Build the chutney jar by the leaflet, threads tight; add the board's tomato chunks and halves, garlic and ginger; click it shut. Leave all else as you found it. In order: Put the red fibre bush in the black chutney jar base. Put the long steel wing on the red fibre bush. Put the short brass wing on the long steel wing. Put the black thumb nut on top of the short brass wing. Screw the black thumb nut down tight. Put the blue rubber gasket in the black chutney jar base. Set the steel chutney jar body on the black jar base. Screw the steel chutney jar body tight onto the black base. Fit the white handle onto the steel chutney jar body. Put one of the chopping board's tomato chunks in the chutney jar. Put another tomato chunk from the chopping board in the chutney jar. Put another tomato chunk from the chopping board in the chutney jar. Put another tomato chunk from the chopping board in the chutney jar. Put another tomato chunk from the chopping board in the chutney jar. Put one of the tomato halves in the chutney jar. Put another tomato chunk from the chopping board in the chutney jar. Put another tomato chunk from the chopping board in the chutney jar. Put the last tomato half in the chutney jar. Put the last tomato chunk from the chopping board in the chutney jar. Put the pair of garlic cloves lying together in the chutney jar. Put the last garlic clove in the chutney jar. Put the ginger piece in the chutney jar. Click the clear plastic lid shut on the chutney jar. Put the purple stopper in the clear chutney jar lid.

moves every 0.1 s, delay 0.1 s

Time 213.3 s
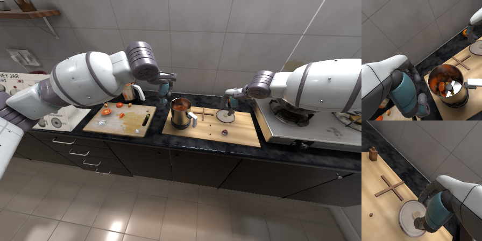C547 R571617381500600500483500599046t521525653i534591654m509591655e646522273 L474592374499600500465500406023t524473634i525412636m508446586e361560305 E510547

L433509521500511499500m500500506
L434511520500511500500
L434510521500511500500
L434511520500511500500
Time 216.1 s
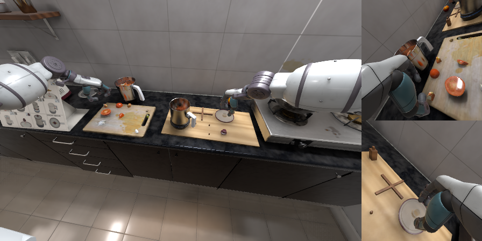C547 R571617381500600500483500599046t521525653i534591654m509591655e646523273 L375616407501600502421502439020t524470634i525413635m508446592e344558283 E510547

hold
hold
L501487497500499500500t500502500i500498500
R499501501 L500479493500496500500t500506500i499495500
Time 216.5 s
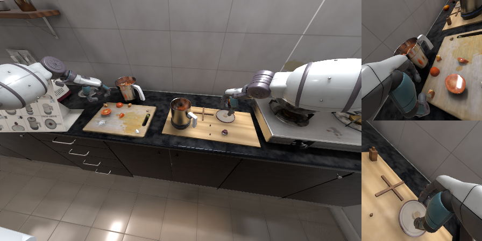C547 R571617381500600500483500599046t521525653i534591654m509591655e645522273 L375614407501600502421502439021t524471634i525413635m508446592e343558283 E510547

L503480477500487500500t498509505i498492505
L509487458500478500500t498511511i497491510
L511490447500474500500t496510515i497489515
L513490445499473499500t499508513i498493512
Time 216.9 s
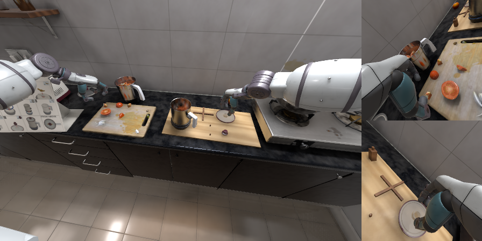C547 R571617381500600500483500599046t521525653i534591654m509591655e646522273 L378607393499600502441501420039t522482644i522401646m508446592e333546264 E510547

L513492447499473499500i499496507
L512495454499475499500
L510502478499484499500
L507508503499493499500
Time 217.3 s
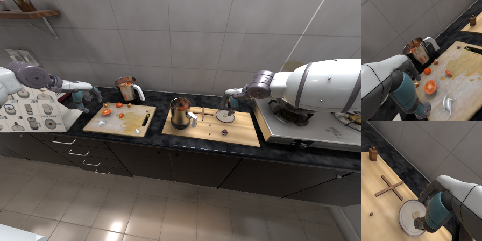C547 R571617381500600500483500599046t521525653i534591654m509591655e646523273 L382605375499600501471501404045t522487652i521397653m508446592e328534248 E510547

L504513519t500501500
L503514524
L504513523
L504511521
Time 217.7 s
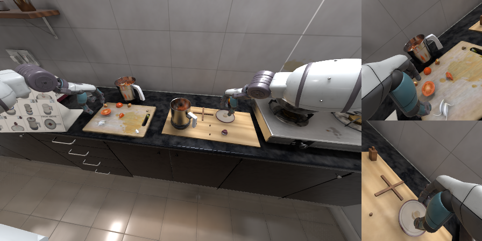C547 R571617381500600500483500599046t521525653i534591654m509591655e646522272 L384609382500600500472500404045t522487652i521397653m508446592e330541255 E510547

L502507514
L501504507
hold
hold
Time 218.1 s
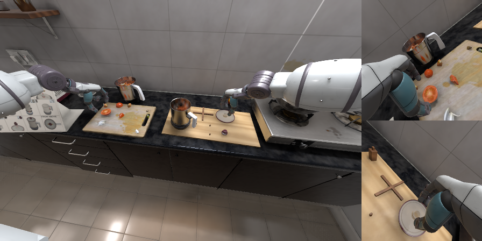C547 R571617381500600500483500599046t521525653i534591654m509591655e646522273 L385612387500600500472500404046t522487652i521397653m508446592e331544259 E510547

hold
hold
hold
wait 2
L498508500
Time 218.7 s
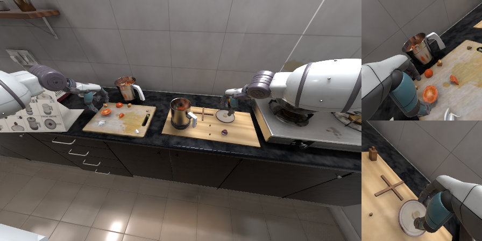C547 R571617381500600500483500599046t521525653i534591654m509591655e646522273 L385612387500600500472500404046t522487652i521397653m508446592e331544259 E510547

L497516500
L498521500
L499522500
L500521500
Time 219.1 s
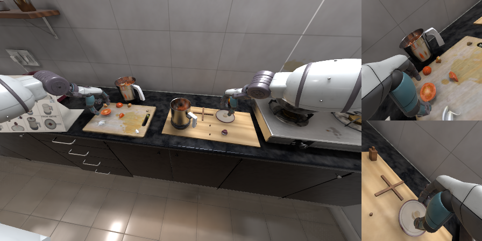C547 R571617381500600500483500599046t521525653i534591654m509591655e646522273 L384621387500600500472500404046t522487652i521397653m508446592e332546260 E510547

L500520500
L500516500
L500512500
L500506500
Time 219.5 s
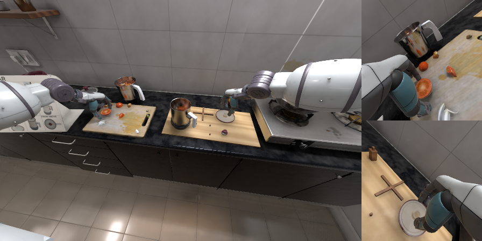C547 R571617381500600500483500599046t521525653i534591654m509591655e646522273 L384627387500600500472500404046t522488652i521397653m508446592e332548261 E510547

hold
Lt498500500
hold
Lt500500499i501502497
Lt501496494i502505492
Lt501495493i501505492
Li501504492
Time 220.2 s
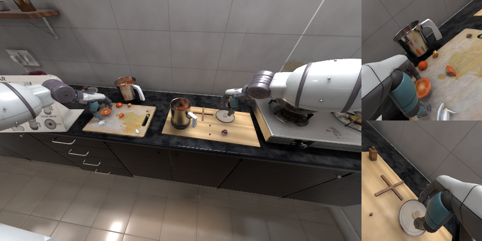C547 R571617381500600500483500599046t521525653i534591654m509591655e646522273 L384627387500600500472500404039t522484647i523402646m508446592e332548261 E510547

Lt501496492i501504492
L500500500t502495490i502504492
Lt501495491i501504494
Lt501495493i501504496
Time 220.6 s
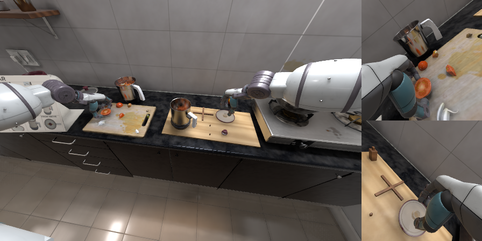C547 R571617381500600500483500599046t521525653i534591654m509591655e646522273 L384627387500600500472500404031t524478637i524407637m508446592e332548261 E510547

Lt500500502i500501501
Lt500499503i500502501m500500497
Lm500501496
Lt500497499i501503498
